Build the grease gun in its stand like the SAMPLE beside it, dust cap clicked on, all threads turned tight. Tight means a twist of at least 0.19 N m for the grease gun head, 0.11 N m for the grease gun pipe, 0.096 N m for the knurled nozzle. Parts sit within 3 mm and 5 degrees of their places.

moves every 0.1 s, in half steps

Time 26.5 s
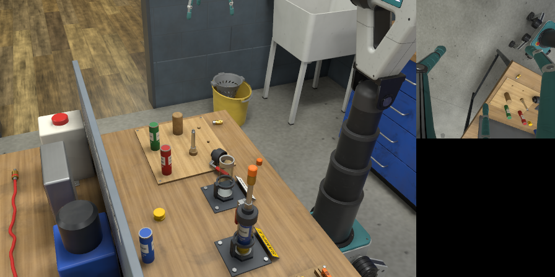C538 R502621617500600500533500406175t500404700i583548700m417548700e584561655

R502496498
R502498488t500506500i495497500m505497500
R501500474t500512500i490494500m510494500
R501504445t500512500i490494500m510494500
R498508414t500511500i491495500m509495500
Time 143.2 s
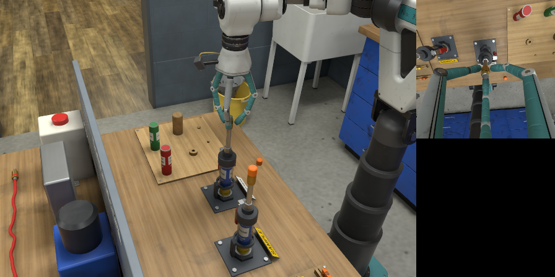C538 R518638455500600500525500597020t500485700i515509700m485509700e520583545

R502500498t500505500i495497500m505497500
Rt500504498i495497498m505497498
R504498499500502500500t500511496i488493495m513492495
Rt500516494i481489492m518489492
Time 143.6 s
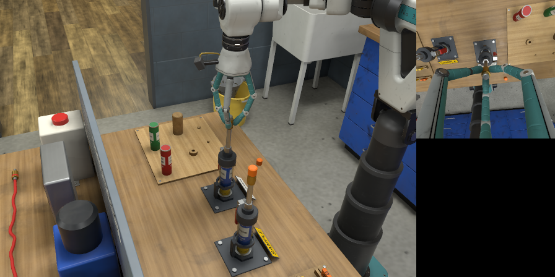C538 R518638455500600500526500597013t500488699i511507699m489507699e520584545

Rt500517494i480488491m520488491
R502498498500508500500t500518494i478486490m522487490
R502498498500546500500
R502498498500590500500t500516494i479487490
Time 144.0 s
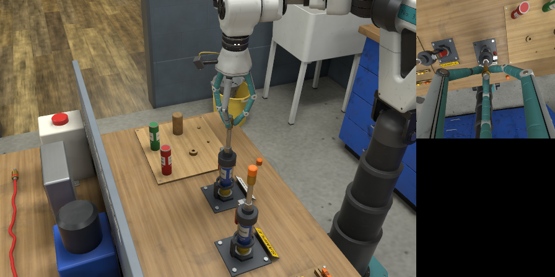C538 R518639455500600500538500592012t500489698i511506699m490507699e520584545

R504498499500626500500m520487491
R504498499500640500500
R504498499500646500500e501494504
R502498498500646500500
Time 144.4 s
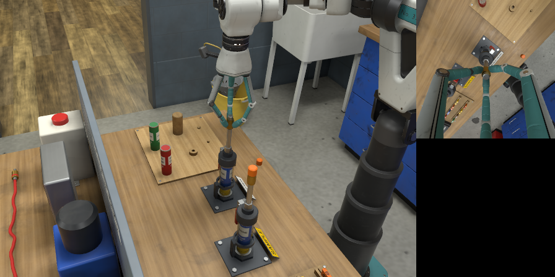C538 R518639455500600500592500539012t500489698i512506699m490507699e520584545

R502498498500648500500t500517494i476487490m521486490
R502498498500648500500i476487489
R504498499500648500500
R504498499500648500500i477488490
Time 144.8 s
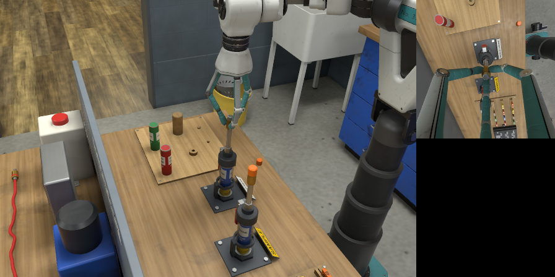C538 R518639455500600500591500458011t500489698i511506699m490507699e520584545

R504498499500646500500
R504498499500646498500e501496504
R502498498500648498500
R502498498500648500500
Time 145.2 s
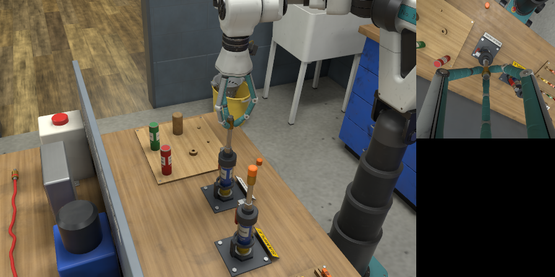C538 R518639455500600500531500405011t500489698i511507699m490507699e520583545

R502498498500648500500
R502498498500648500500
R504498499500648500500
R502498498500648500500e502500509
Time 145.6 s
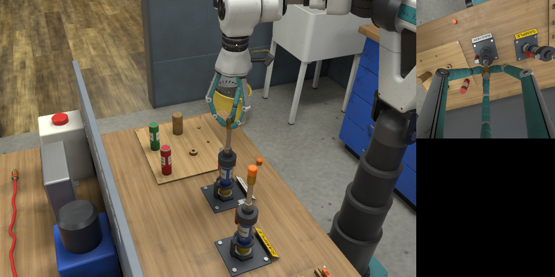C538 R518639455500600500450500413012t500489698i511507699m490507699e520584545

R504498499500646500500t500516494m520486490
R502498498500646500500
R502498498500646500500
R502498498500648500500e502500509
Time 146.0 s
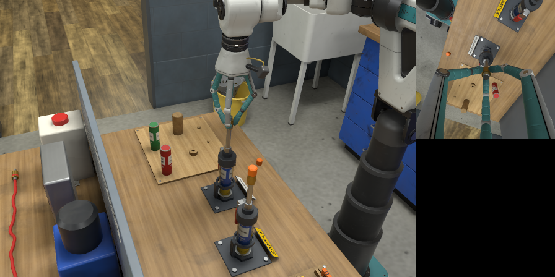C538 R518639455500600500402500478012t500489698i511507699m490507699e520584545

R502498498500648500500t500517493i476488489m521485489
R504498499500648500500
R504498499500648500500
R504498499500642500500t500519493i474487488m523484488e502496511
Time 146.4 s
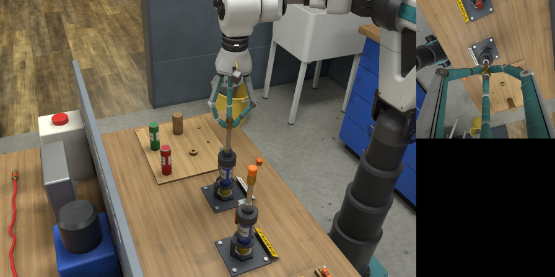C538 R518639455501600500418501557011t500489698i511507699m490507699e520584545

R502498498500608500500i473486487
R502498498500570500500t500515495i479489491m518487492
R502498498500536500500t500505499i493496498m506496498
R502498498500518500500t500499500i501500500m499500500
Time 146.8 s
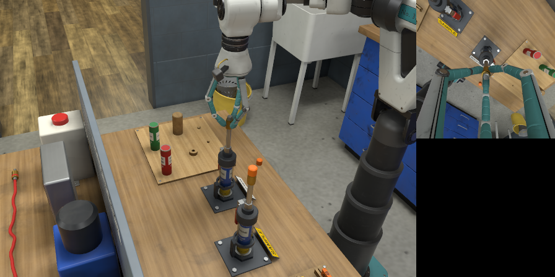C538 R518639455501600500448501585013t500488699i512507699m489507699e520583545

Rt500499500i501501500m499501500
Rt500498500i501501500m498501500
Ri501501500m498501500
Rt500496500i503502500m497502500
hold
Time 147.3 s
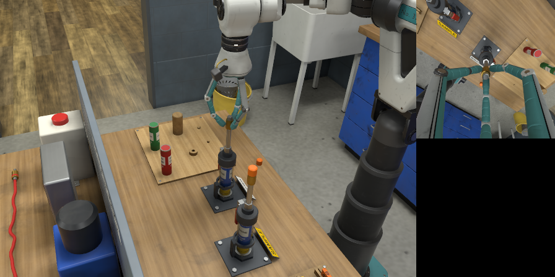C538 R518639455501600500450501586019t500485699i514508699m486509699e520583545

Rm498501500
R504496499500474502500t500498500i501501500m498500500
R504496499500428502500i501501500m498500500
R504496499500386502500t500498500
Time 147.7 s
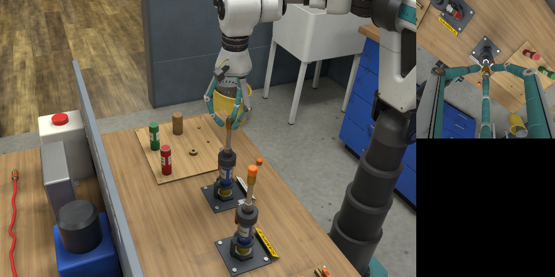C538 R518639455500600500444501583025t500481699i517510699m484510699e520583545

R502498498502360500500m499500500
R502498498502350500500
R502498498502348500500
R504498499500348500500e502500509
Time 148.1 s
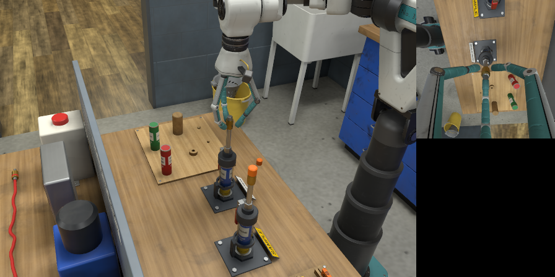C538 R518639455500600500401500511027t500480699i517510699m483510699e520584545

R504498499500348500500
R504498499500346500500
R502498498500346500500
R502498498500346500500
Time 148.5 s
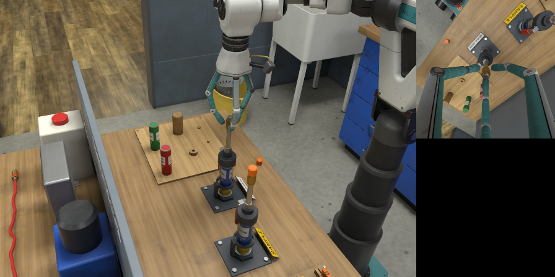C538 R518639455500600500420500440027t500480699i517510699m483510699e520584545

R502498498500348500500e501498504
R504498499500348500500
R504498499500348502500
R504498499500346502500
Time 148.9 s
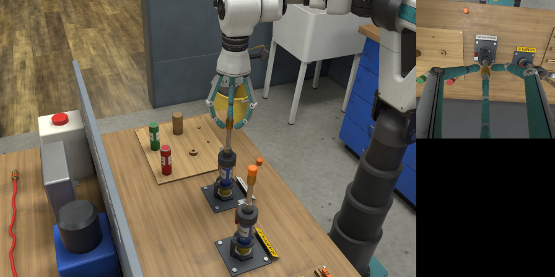C538 R518639455500600500505500400027t500480699i517510699m483510699e520583545

R502498498500346502500
R502498498502346500500e501498506
R502498498502348500500
R502498498502348500500
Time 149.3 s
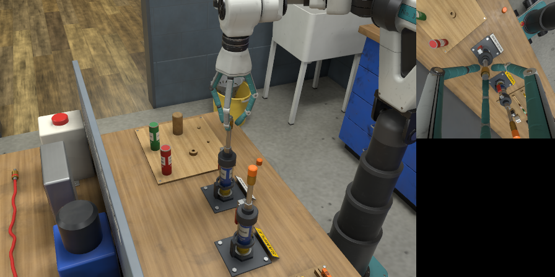C538 R518639455500600500579500439027t500480699i517510699m483510699e520583545

R504498499500348500500
R504498499500346500500
R504498501500346500500
R502498498500372502500t500503500i497498500m504498500e502500509
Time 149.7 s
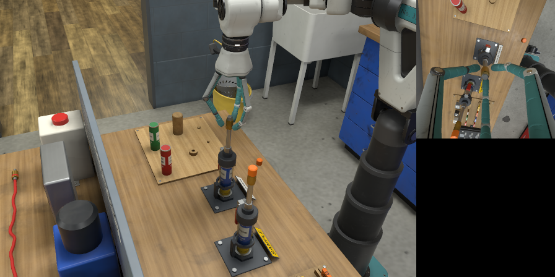C538 R518639455500600500598500521027t500480699i517510699m483510699e520584545

R502498498500416502500
R502498498500458500500t500503500i497498500m504498500
Rt500503500i497498500m504498500
R502498498500496500500t500503500i497498500
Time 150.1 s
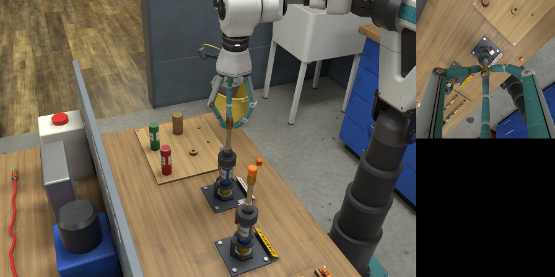C538 R518639455500600500584500555018t500484699i513508699m488507699e520584545

Rt500503500i497498500
Rt500499500i499500500m501499500
Rt500507498i490494496m511493496
R504498499500508500500t500515494i480488491m521487490
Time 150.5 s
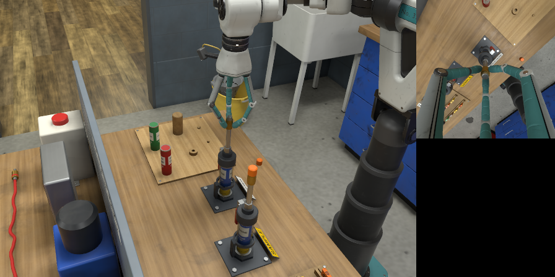C538 R518639455500600500583500555013t500486699i511506699m489506699e520584545

R504498499500548500500t500521492i474485487m527485487
R504498499500592500500
R502498498500628500500t500519493m525485488
R502498498500644500500m524484488e501496504
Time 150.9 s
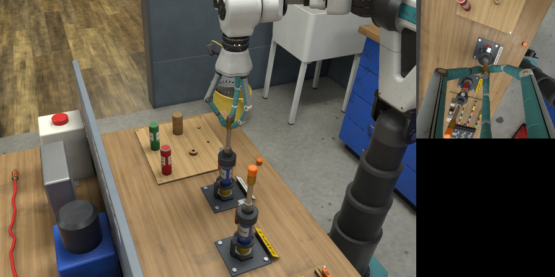C538 R518639455500600500600500509011t500487698i511505698m491506699e520584545

R502498498500650500500i474487488
R502498498500652500500
R504498499500652500500
R504498499500650500500
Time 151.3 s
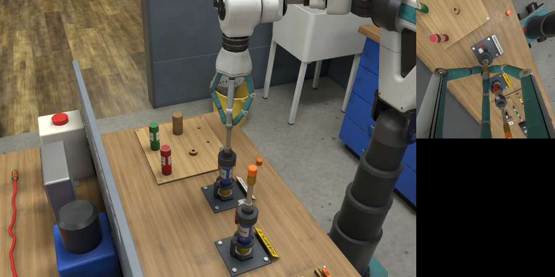C538 R518639455500600500572500431011t500487698i511506698m491506699e520584545

R504498499500650500500
R502498498500650500500e501496504
R502498498500652500500
R502498498500652500500
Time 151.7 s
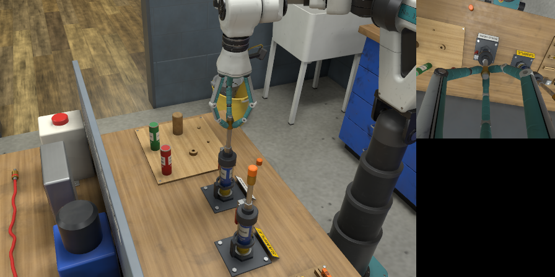C538 R518639455500600500495500400011t500487698i511506698m491506699e520583545

R502498498500652500500
R504498499500650500500
R504498499500650500500e501498504
R504498499500650500500
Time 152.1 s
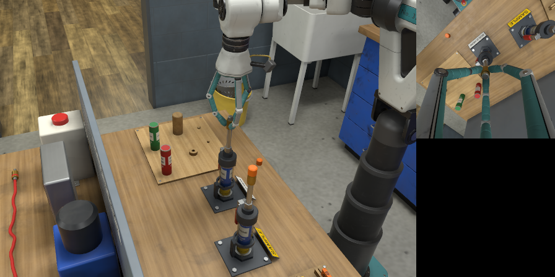C538 R518639455500600500422500437011t500487698i511506698m491506699e520584545

R502498500500652500500
R502498500500652500500
R502498498500652500500
R504498499500650500500i473488488m523484488e501498504
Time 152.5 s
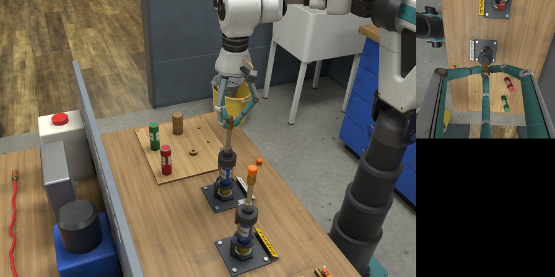C538 R518639455500600500402500518011t500487698i511506698m491506699e520584545

R504498499500650500500
R504498499500644500500
R502498498498612500500
R502498498498572500500t500514495i480490492m518488492
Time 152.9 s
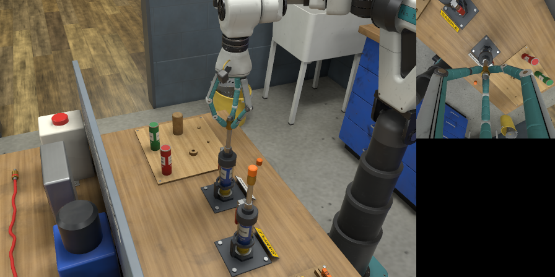C538 R518639455500600500440500580011t500487698i510506698m490506699e520583545

R502498498500538500500t500505499i493497498m506496498
R504498499500518500500t500499500i501500500m499500500
Rt500499500i501501500m499501500
Rt500498500i501501500m499500500
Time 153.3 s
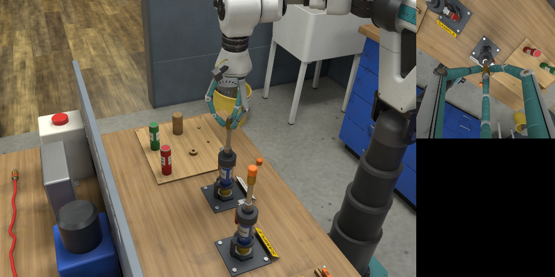C538 R518639455500600500450500586016t500485699i513507699m489507699e520584545

Rt500498500i501501500m498501500
Rt500497500i502502500m497501500
Rt500499500
Ri502501500m497502500
R502498498500474500500t500499500i502501500m497502500
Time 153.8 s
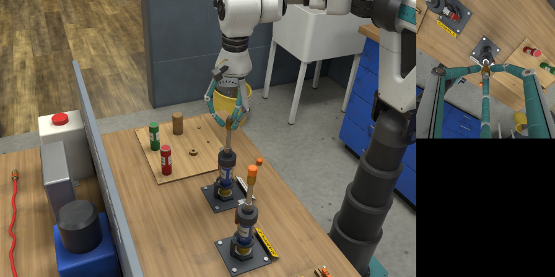C538 R518639455500600500450500586021t500483699i515509699m486509699e520584545

R502498498500428500500t500498500i502501500m497501500
R502498498500384500500t500497501e501494504
R504498499500360500500i501501500
R504496499500350502500
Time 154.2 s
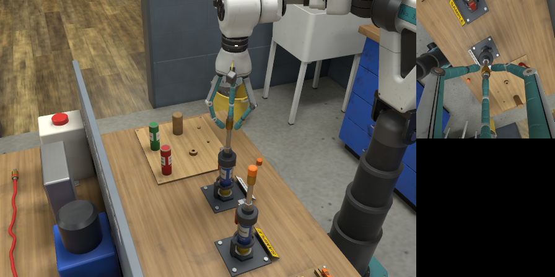C538 R518639455501600500414501551027t500480699i517510699m483510699e520583545

R502496498500348502500
R502496498500346502500
R502498498500346500500
R504498499502346500500
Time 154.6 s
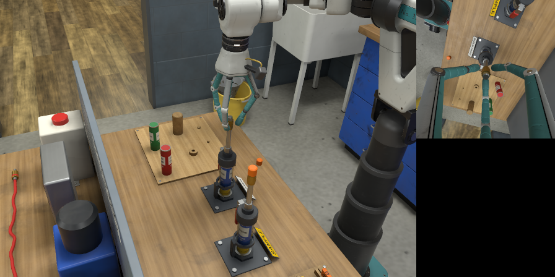C538 R518639455500600500405500468027t500479700i517510699m483510699e520584545

R504498499502348500500e501498504
R504498499500348500500
R502498498500346500500
R502498498500346500500
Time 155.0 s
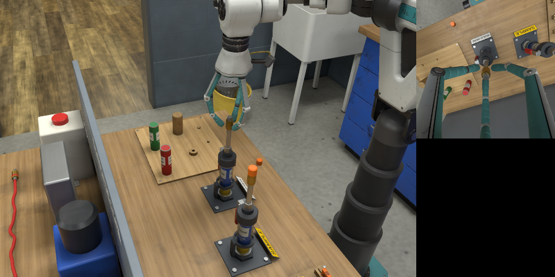C538 R518639455500600500463500407027t500479700i517510699m483510699e520583545

R502498498500346500500
R502498498500346500500
R504498499500346502500e501494504
R504498499500348502500
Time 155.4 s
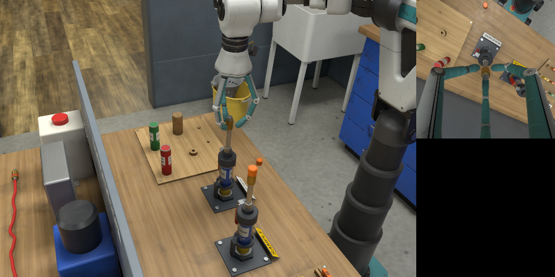C538 R518639455500600500547500412027t500479700i517510699m483510699e520584545

R504498499500348502500
R502498498500348500500
R502498498500346500500
R502498498500346500500
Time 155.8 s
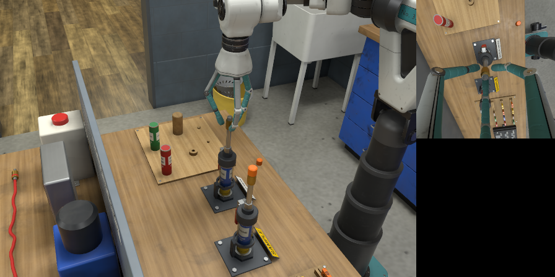C538 R518639455500600500595500468027t500479700i517510699m483510699e520584545

R504498499500346502500
R504498499500372502500t500505500i497498500m504498500e502496502
R502498498500414502500
Rt500505500i497498500m504498500
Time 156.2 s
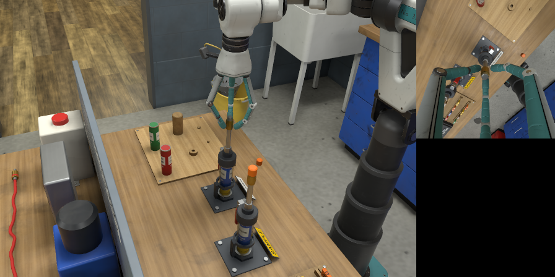C538 R518639455500600500586500550021t500484700i515509699m486508699e520584545

R502498498500484500500t500505500i497498500m504498500
Ri497498500
Rt500501500i501500500m500499500
Rt500507497i493496497m508495496
Rt500513495i485491494m516490493
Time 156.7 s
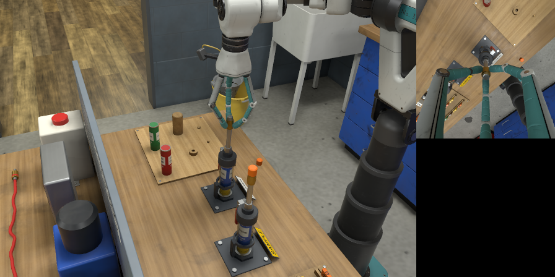C538 R518639455500600500583500556013t500488699i512507699m489507699e520583545

R504498499500508500500t500517493i480488491m521487490
R504496499500548500500t500517493i478487490m522486490
R504496499500594500500t500513495i483490493m517489492
R502498498500630500500
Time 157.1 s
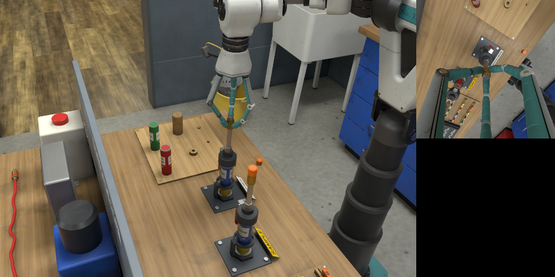C538 R518639455500600499596500529012t500489698i512507698m490507698e520584545

R502498498500646500500
R502498498500650500500i482491493m517488493
R504498499502652500500t500515495i479489491m519486491e501498506
R504498499502650500500t500517494i477488490m522484490
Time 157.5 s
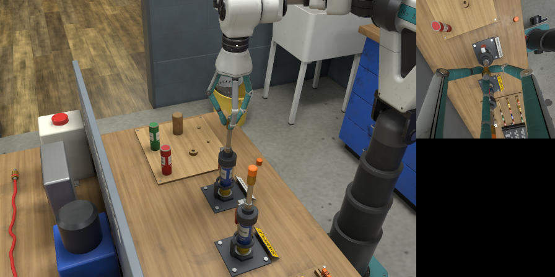C538 R518639455500600500585500448012t500489698i512506698m490507698e520584545

R504496499500652500500t500519493i474487488m524483488
R502498498500652500500
R502498498500652500500
R502498498500652500500e501496506
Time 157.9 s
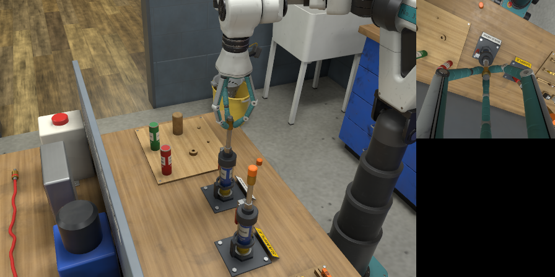C538 R518639455500600500517500401011t500489698i511507698m490507698e520584545

R504498499500650500500
R504498499500652500500
R504498499498652500500
R502498498498652500500
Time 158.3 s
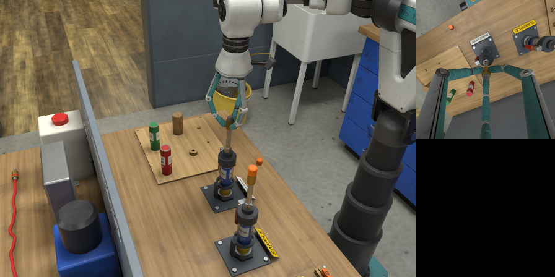C538 R518639456500600500445500416011t500489698i511507698m490507698e520584545

R502498498500650500500
R502498498500650500500e501496504
R502498498500652500500
R502498498500652500500
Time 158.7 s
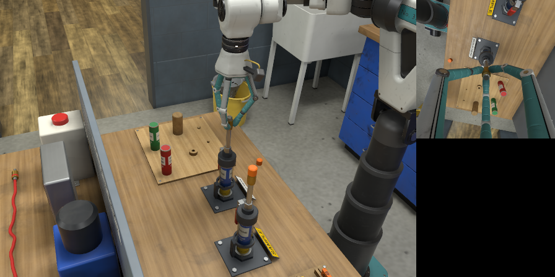C538 R518639455500600500400500497011t500489698i511507698m490507698e520583545

R502498498500652500500
R502498498500652500500
R502498498500644500500
R504498499500612500500t500518493i473488488m524482488
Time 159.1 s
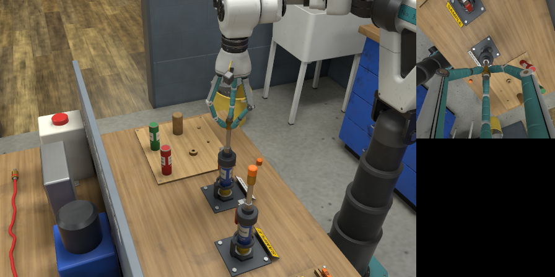C538 R518639455501600500430500572011t500489698i511507698m490507698e520584545

R504498499500572500500t500514495i480491491m518486491
R504498499500538502500t500505499i493497498m506495498
R502498498500518502500t500499500i501500500m500501500
Rt500499500i501500500m499501500
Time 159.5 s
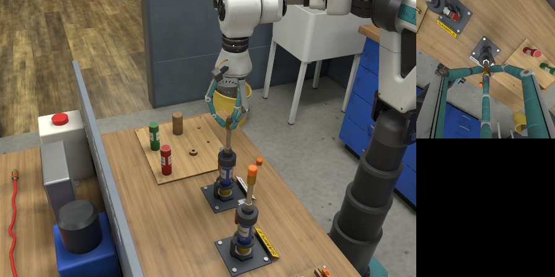C538 R518639455500600500450500586015t500487699i513507699m488508699e520584545

Rt500499500i501501500m499501500
Rt500498500i502501500m498501500
Rt500496500i503502500m497502500
hold
Ri501501500
